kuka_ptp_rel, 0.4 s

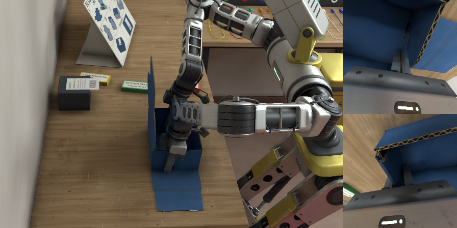R joints 105 32 -117 118 -107 66 -90, 422 -104 35, 31 0 -95, 0 100 0, 19. L joints 109 27 -125 109 -93 58 -98, 436 105 17, 18 0 -98, -2 100 0, 2. Torso joints 292. Base. Camera 594 1378 1093, -10 -82 -57, -99 9 5

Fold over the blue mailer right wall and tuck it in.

R: PTP_REL {A1 -1.35, A2 0.27, A3 -0.77, A4 -1.05, A5 -1.55, A6 -1.22, A7 -0.60}
L: PTP_REL {A1 -0.03, A2 -0.07, A3 0.01, A4 -0.09, A5 0.05, A6 0.02, A7 -0.04}
L: GRIP(0.0)
